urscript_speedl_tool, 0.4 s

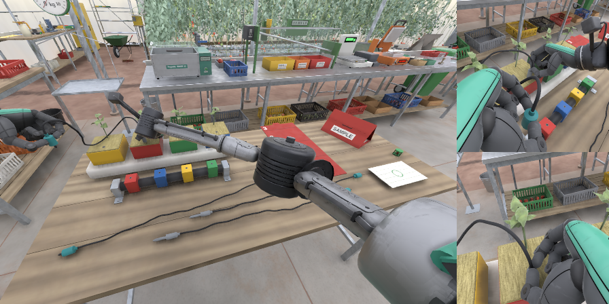R -301 355 513, -64 75 18, 25 -2 97, 0, tips 18 38 105, 20 54 102, 6 44 68, -10 41 61, -22 40 55. L -420 260 340, 73 66 -16, -24 3 -97, 5, tips 17 -33 106, 18 -60 107, 6 -45 62, -11 -43 55, -22 -42 51. Base. Head -16 35. Camera 1352, 1 64 77, 100 -2 0

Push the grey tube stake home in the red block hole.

speedl(in_tool([0.014, 0.002, -0.022, 0.00, 0.00, 0.00]), a=5) # right
rq_move(255) # right
set_thumb([0.000, 0.000, 0.000]) # right
set_index([0.000, 0.000, 0.000]) # right
set_middle([0.000, 0.000, 0.000]) # right
set_ring([0.000, 0.000, 0.000]) # right
set_little([0.000, -0.001, 0.003]) # right
speedl(in_tool([0.000, 0.000, 0.000, 0.00, 0.00, 0.00]), a=5) # left
rq_move(255) # left
set_thumb([0.000, 0.000, 0.000]) # left
set_index([0.000, 0.000, 0.000]) # left
set_middle([0.000, 0.000, 0.000]) # left
set_ring([0.000, 0.000, 0.000]) # left
set_little([0.000, 0.000, 0.000]) # left
set_base([0.000, 0.000, 0.000])
set_head([0.00, 0.00])
